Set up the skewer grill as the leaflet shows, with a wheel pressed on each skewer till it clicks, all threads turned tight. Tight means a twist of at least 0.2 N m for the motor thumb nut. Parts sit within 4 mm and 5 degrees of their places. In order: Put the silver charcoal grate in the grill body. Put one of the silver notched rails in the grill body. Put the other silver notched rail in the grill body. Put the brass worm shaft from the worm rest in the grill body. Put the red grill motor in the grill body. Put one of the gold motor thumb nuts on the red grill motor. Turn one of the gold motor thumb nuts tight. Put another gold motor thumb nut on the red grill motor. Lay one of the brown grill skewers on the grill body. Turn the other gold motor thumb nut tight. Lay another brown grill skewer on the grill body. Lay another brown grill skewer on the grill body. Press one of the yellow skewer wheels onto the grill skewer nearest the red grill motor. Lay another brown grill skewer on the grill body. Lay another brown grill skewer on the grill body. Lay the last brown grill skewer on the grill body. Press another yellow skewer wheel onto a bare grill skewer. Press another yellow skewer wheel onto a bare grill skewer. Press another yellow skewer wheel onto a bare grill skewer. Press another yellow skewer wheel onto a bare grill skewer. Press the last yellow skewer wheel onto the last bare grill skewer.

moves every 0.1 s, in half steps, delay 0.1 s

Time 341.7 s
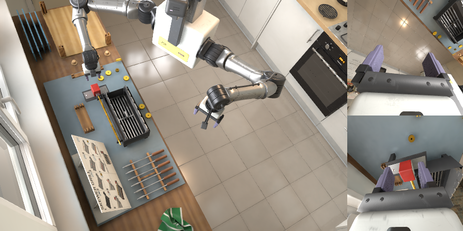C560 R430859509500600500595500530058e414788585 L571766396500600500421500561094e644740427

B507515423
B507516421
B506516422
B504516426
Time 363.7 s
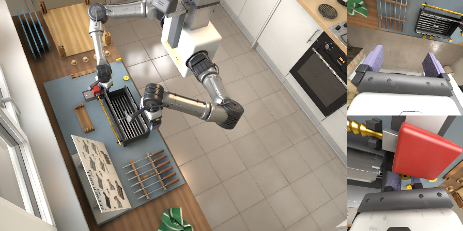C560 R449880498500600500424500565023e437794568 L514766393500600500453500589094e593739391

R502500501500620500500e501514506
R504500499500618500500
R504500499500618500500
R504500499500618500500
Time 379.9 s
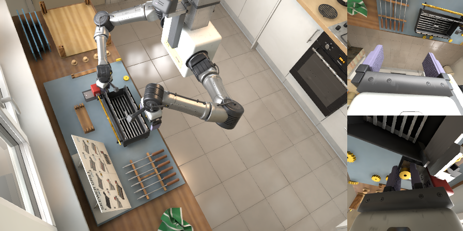C560 R450880498500600500450500413025e442817577 L514766393500600500453500589094e593740391

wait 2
R498498500500518500500
R498498500500534500500
R500498500500536500500
R500498500500526502500
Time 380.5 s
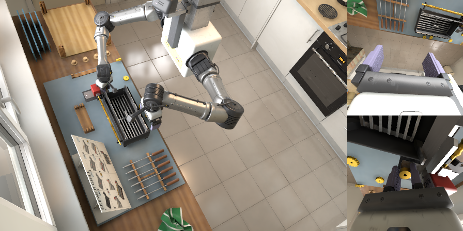C560 R449880498500600500439500421025e443818578 L514766393500600500453500589094e593740391

R500498500500514500500
hold
hold
R500498500500518500500
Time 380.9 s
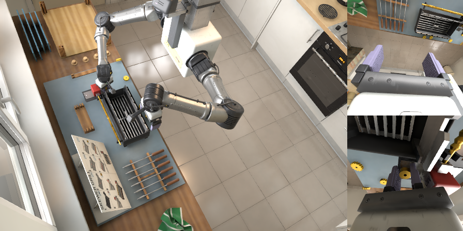C560 R449880498500600500433500426025e443818578 L514766393500600500453500589094e593739391

R500498500500534500500
R500498500500534500500
R500498500502524500500
R500498500502512500500
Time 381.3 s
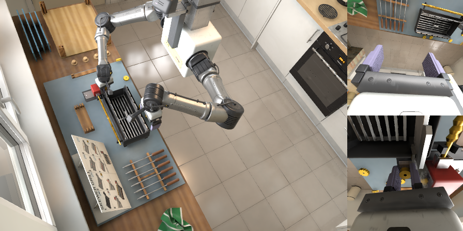C560 R449879498500600500420500440024e444820578 L514766393500600500453500589094e593739391

R500498500500504500500
hold
hold
R500498500500516500500e498496500
R500498500500532500500
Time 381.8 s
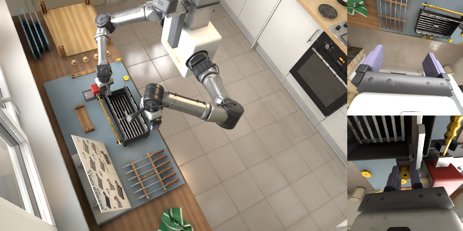C560 R449879498500600500418500443023e444820578 L514766393500600500453500589094e593739391

R500498502500534500500
R500498502500528500500
hold
hold
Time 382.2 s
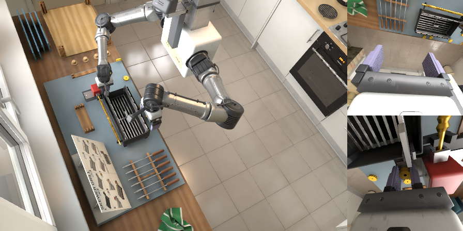C560 R449879498500600500408500460024e444821578 L514766393500600500453500589094e593740391

hold
R500500502500504500510
hold
hold
hold
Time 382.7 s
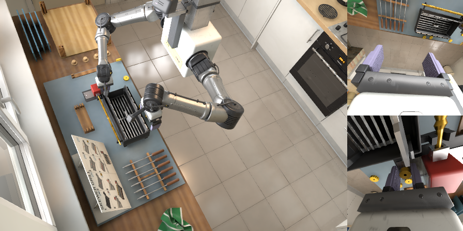C560 R449879498500600500408500462032e444821579 L514766393500600500453500589094e593739391

R500500500
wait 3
R500494500
R500486500
R500466500
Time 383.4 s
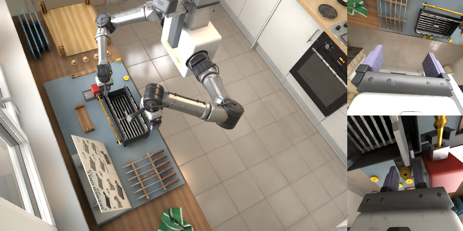C560 R449879498500600500407500462034e444821579 L514766393500600500453500589094e593740391

R500442500
R498418499
R498400500
R494400508500500500510
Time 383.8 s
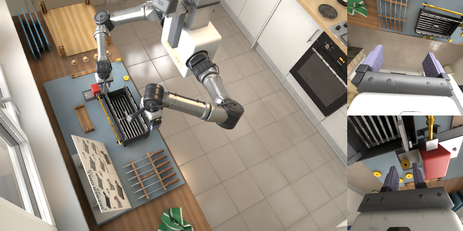C560 R449866498500600500407500462034e441814579 L514766393500600500453500589094e593740391

R484414520498500499500
R473448533495498495500e490466544
R465488542490496494500
R464532544488496495500
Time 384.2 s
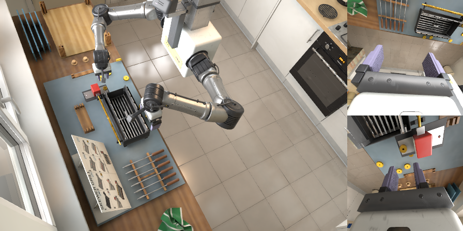C560 R446851501501600498407500462043e439808584 L514766393500600500453500589094e593740391

R468568539488494495500
R475594531486494493500
R480606526486494493500
R481608523486496495500
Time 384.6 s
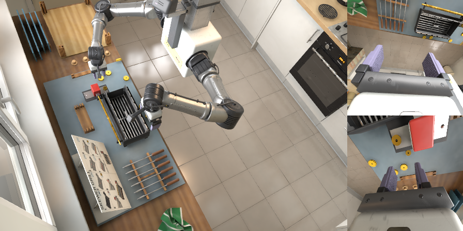C560 R440862509506599489409501458044e442812596 L514766393500600500453500589094e593740391

R483606521486496495500
R486596518486496495500
R489580515491496496500e517526510
R492556508493498498500
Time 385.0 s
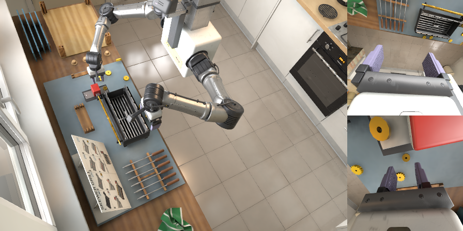C560 R436886514511597479411500455044e448823602 L514766393500600500453500589094e593740391

R495532503
R498514500
hold
hold
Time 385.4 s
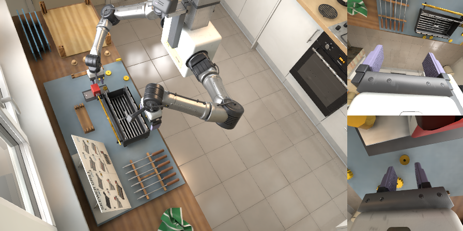C560 R435892515512597477411500455044e449824601 L514766393500600500453500589094e593739391

hold
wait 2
R500506498
R501514498
R505522495
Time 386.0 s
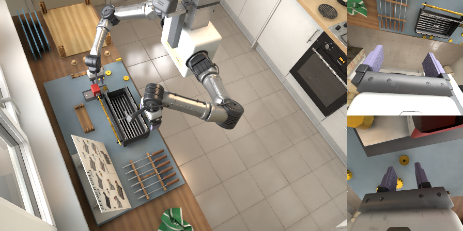C560 R435893515512597477411500455044e449824601 L514766393500600500453500589094e593739391

R504528493
R504530491
R504528491500500500460
R503520495500500500460
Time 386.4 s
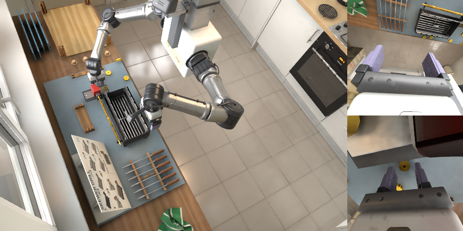C560 R436899513512597477411500455044e450827599 L514766393500600500453500589094e593739391

R501512498500500500460
R500506500500500500460
hold
R500500500
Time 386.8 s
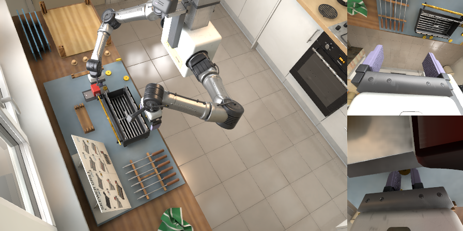C560 R436901513512597477411500455024e451829598 L514766393500600500453500589094e593739391

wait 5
R500502500
hold
hold
R500492498
R498482499500498500500
R488466495500494500500
R479454489500488500500
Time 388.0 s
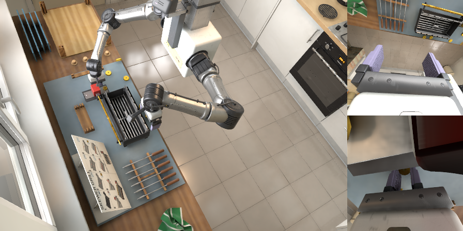C560 R436899512512597477411500454024e450827598 L514766393500600500453500589094e593739391

R466444480500478500500
R456444474500470500500
R448446472500466500500
R445450470500464500500
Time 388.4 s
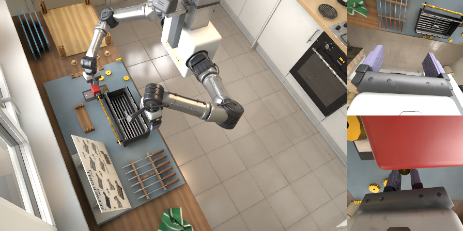C560 R430889509515597479419500442024e447823594 L514766393500600500453500589094e593739391

R446454466500464500500
R451456463500462500500
R467460457500462500500
R484462451500462500500
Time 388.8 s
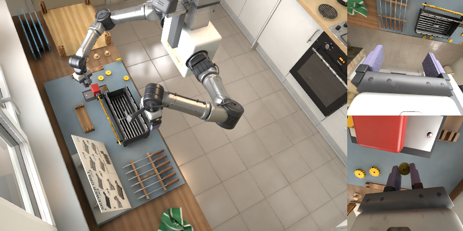C560 R419879502520597484436500423024e443818583 L514766393500600500453500589094e593739391

R502470444500464502500
R516474438500466502500
R521484445500470500500
R518490456500476500500
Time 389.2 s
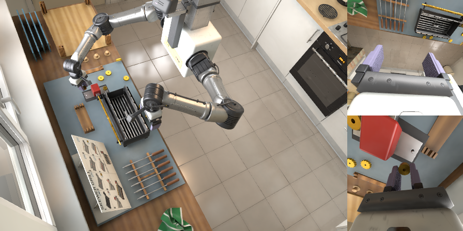C560 R419872490524597490461500408024e442814566 L514766393500600500453500589094e593739391

R512496474500486500500
R505498486500494500500
R501500496500498500500
hold
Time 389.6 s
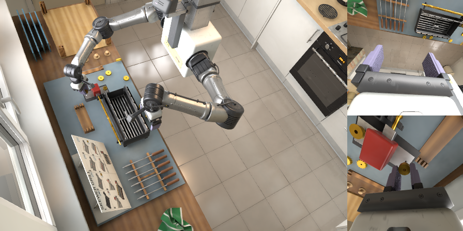C560 R421871485525597492470500405024e443813562 L514766393500600500453500589094e593739391

hold
hold
hold
R500512500 L501510496
R500524500 L504524491500500500460
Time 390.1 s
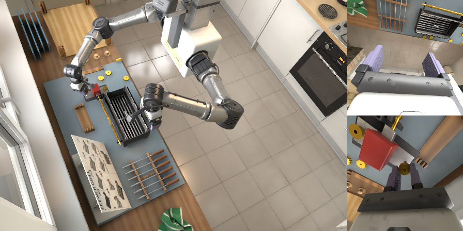C560 R421871484525597493470500405024e443813561 L514766393500600500453500589094e593739391

R502528500 L508546484500500500460e511538485
R502522500 L513566476500500500460e516554480
R500516500 L515586467e522558480
R500512500 L517596463500500500460e523556484
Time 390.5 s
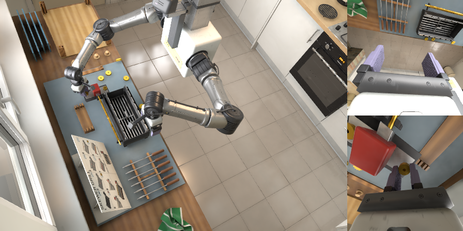C560 R421877484525597493470500405024e444816560 L516777389500600500454500589087e595746388

R500508500 L519604460500500500460e525562485
R500506500500502500500 L519606460500500500460e526564487
R500504500500512500500 L519604460500500500462e520564489
R500504502500526500500 L519602460e521556493
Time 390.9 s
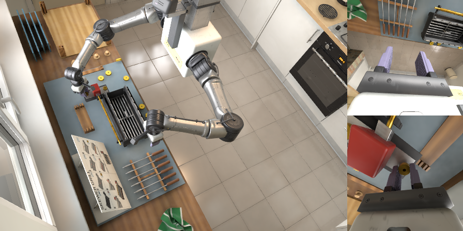C560 R421878485525597492467500405023e444816560 L520801380500600500454500589046e601762384

R500504502500536500500 L519602460e519552495
R500504502500538500500 L519604460e514546497
R500504502500536500500 L519604460
R500504502500530500515 L518602458
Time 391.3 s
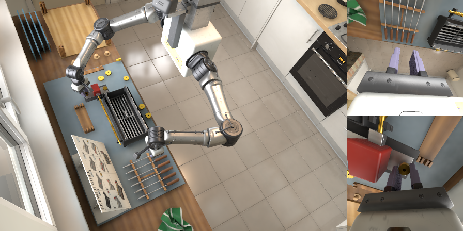C560 R421878485522597487448500415023e444817563 L523820373500600500454500589026e604770384

R500504500500518500500 L519604460
R500504500 L519604460
L519604460
L517602461
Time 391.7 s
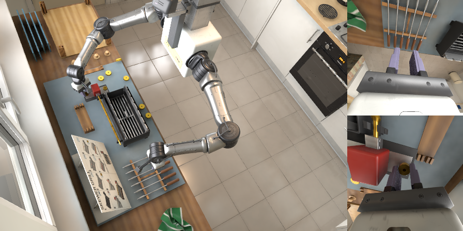C560 R421878485521597485439501421027e444818566 L527842364500600500454500589026e604775383

Re500500498 L517602461e483530496
R500500500500500502500 L517602461
R501502498507500513500 L519604460
R505504497516500523500 L517602461
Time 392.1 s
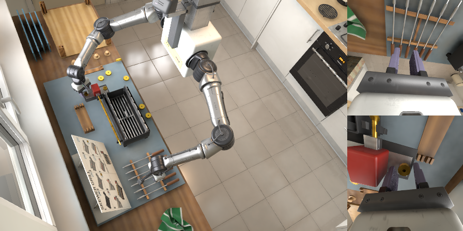C560 R421878485520597485439500421038e444818566 L531863356500600500454500589026e600781382

R509502494521500528500 L517600461
R507504494521500528500 L516596463
R503502495513500519500 L514582472
L509564479
